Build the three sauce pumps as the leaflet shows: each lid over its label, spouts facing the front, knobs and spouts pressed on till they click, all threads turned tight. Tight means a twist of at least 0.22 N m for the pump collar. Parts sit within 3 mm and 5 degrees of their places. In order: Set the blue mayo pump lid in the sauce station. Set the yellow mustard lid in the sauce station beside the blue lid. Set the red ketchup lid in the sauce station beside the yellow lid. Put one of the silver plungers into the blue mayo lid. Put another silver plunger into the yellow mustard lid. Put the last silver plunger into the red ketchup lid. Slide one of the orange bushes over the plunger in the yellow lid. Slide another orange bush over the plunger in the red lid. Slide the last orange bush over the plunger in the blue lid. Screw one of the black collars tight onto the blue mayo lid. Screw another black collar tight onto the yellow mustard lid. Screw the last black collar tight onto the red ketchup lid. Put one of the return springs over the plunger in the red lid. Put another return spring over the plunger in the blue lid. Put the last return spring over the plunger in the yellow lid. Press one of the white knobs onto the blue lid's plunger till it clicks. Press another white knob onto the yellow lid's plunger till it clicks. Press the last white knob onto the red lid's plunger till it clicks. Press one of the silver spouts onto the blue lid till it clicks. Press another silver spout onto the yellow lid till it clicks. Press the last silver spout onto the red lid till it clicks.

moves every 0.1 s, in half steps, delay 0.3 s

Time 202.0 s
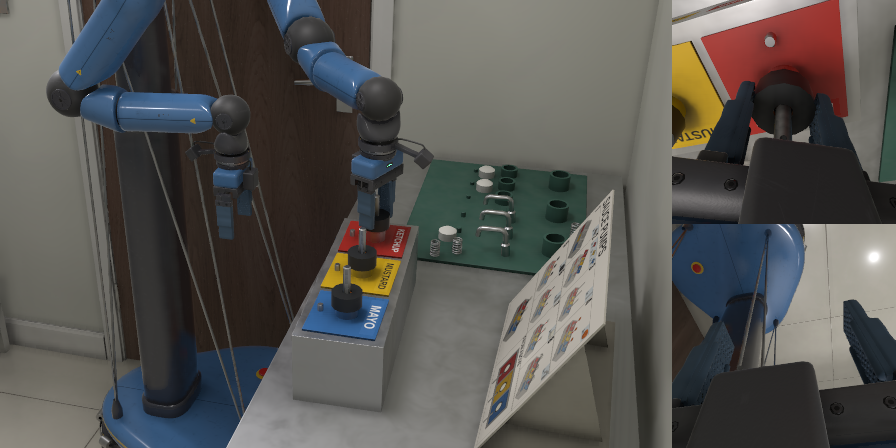C528 R452708644500600500475500403094e375645663 L520687610500600500561500579048e489626683

hold
L501502498500500500512
L501502498500492500500
L503502499499454502500
L502502501500412500500
L500500500500394500500
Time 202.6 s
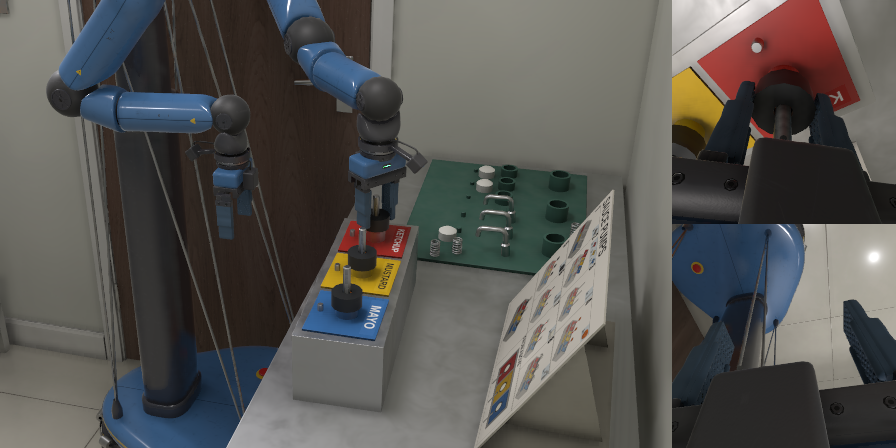C528 R452708644500600500475500403094e375645663 L520687610500600500581500559048e489626683

L498500499500392500500
L498500499500390500500
L498500499500390500500
L500500500500392500500
L500500500500392500500
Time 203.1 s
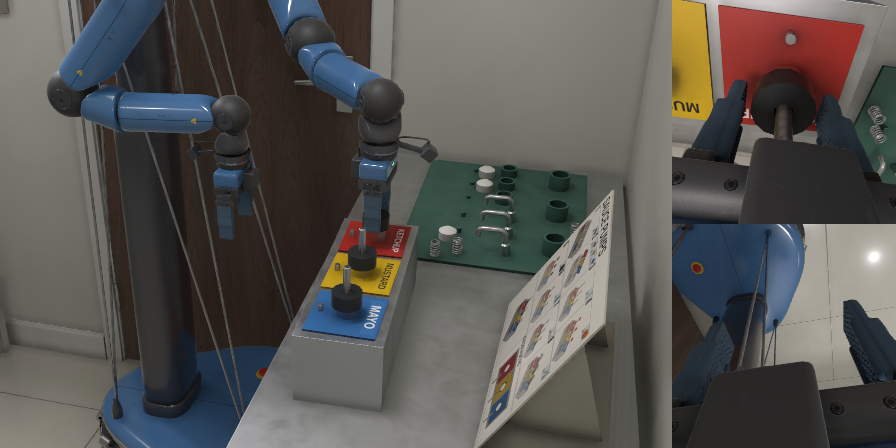C528 R452708644500600500475500403094e375645663 L520688609500600500518500598060e489626683

L500500500500390500500
L500500500500390500500
L499500502500392500500
L499500502500392500500
L500502500500392500500
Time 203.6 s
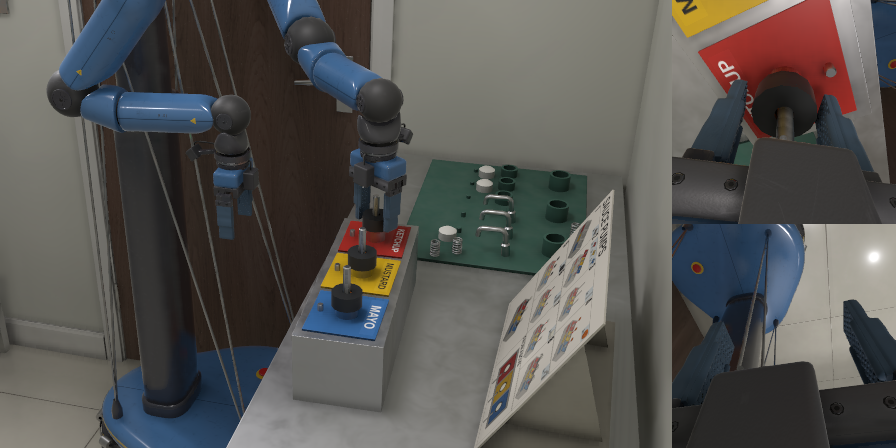C528 R452708644500600500475500403094e375645663 L520688609500600500424500565060e489626683

L500502500499392502500
L500500500499392502500
L500500500500390500500
L500500500500390500500
L500500500500392500500
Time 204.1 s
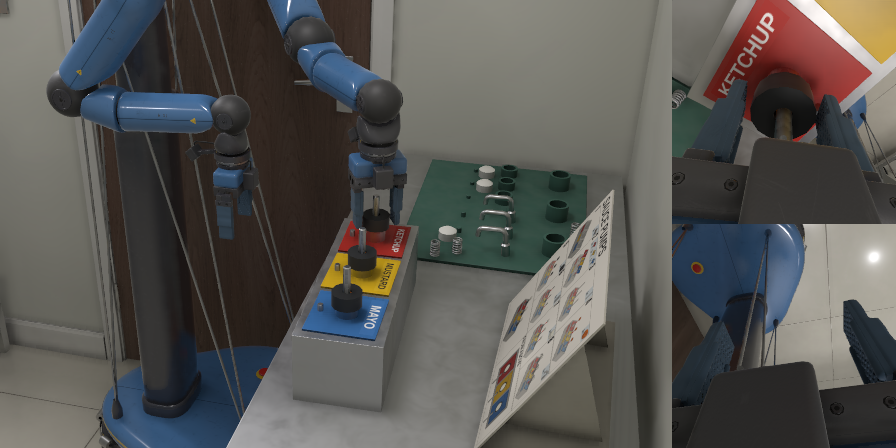C528 R452708644500600500475500403094e375645663 L520688609500600500406500467060e489626683

L500502500499392502500
L500502500499392502500
L500500500500390500500
L500500500500390500500
L500500500500392500500
